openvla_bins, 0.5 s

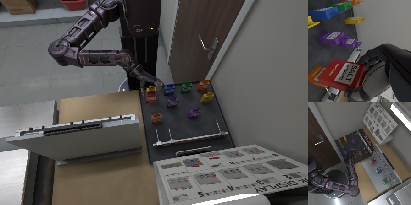R -16 -40 814, 9 93 36, 98 -13 11, 48, tips 13 10 105, 18 70 105, 3 71 105, -10 65 102, -23 66 92. Base. Camera 1768, 4 -46 -89

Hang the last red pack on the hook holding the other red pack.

55 176 130 128 128 128 107 127 129 127 128 128 128 128 128 128 128 128 128 128 128 128 128 128 128
